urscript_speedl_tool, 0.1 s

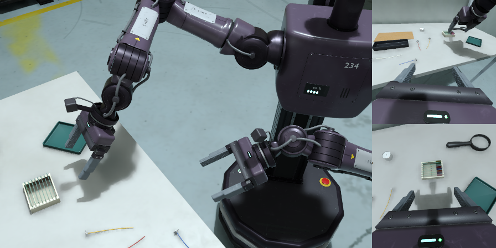R -260 748 610, -54 79 -29, -48 0 88, 102. L 70 748 552, -89 41 -22, -24 0 97, 95. Camera 826, 1 71 70, 100 -1 0

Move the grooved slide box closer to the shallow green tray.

speedl(in_tool([0.097, -0.005, 0.081, 0.00, -0.08, 0.01]), a=5) # right
rq_move(19) # right
speedl(in_tool([0.000, 0.000, 0.000, 0.00, 0.00, 0.00]), a=5) # left
rq_move(35) # left
